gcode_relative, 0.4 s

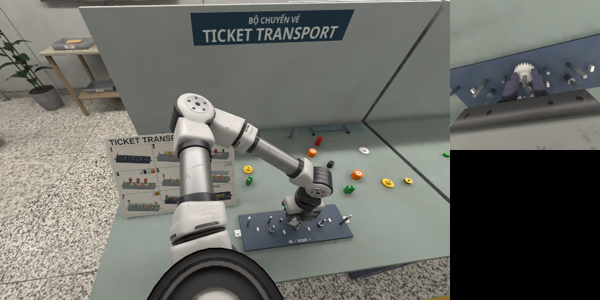R 477 -283 853, 0 1 -100, -1 -100 -1, 27. Base. Camera 250 -10 1470, 69 -9 -72, -12 -99 0

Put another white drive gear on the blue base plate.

G91 G1 X8.9 Y-0.5 Z38.4
